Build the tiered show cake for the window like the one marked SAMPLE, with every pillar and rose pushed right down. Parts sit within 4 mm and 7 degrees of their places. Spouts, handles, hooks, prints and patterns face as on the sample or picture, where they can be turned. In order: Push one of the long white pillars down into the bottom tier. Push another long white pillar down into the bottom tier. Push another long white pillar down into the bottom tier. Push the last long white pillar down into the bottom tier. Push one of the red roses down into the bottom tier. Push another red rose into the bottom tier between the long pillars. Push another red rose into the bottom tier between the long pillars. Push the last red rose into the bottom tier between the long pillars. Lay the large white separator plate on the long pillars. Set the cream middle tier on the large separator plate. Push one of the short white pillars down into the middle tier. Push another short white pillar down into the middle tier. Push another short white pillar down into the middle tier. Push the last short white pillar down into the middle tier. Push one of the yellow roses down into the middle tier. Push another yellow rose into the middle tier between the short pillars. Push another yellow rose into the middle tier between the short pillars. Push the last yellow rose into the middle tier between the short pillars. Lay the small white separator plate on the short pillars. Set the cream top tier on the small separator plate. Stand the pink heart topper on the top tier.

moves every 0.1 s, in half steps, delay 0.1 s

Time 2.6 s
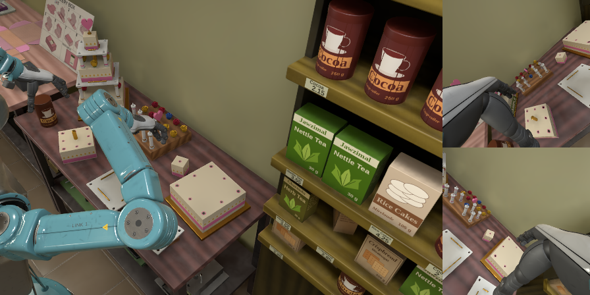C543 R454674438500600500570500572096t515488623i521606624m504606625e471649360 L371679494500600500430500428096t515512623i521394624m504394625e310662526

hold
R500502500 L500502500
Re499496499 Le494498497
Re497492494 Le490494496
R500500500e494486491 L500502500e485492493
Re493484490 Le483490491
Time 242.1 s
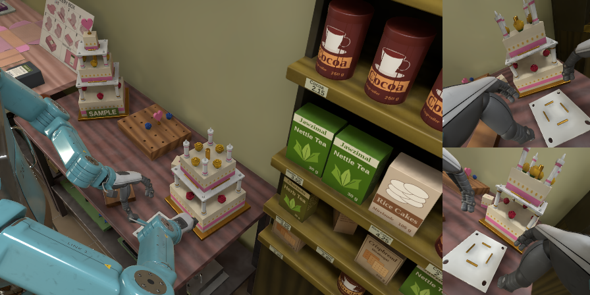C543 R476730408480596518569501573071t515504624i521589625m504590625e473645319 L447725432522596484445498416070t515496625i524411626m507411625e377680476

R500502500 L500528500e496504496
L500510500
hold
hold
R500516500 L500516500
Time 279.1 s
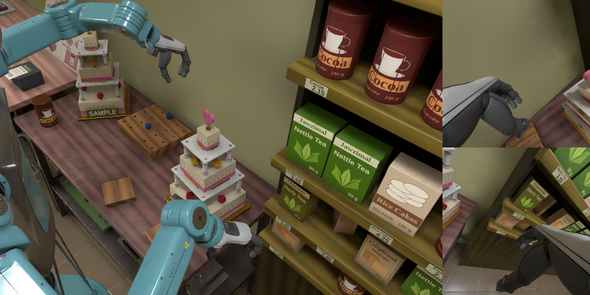C543 R513688369500600500595500530080t515499625i521594626m504594625e461650294 L473645485504600501427503432034t515477624i524429625m506429625e396618509

done
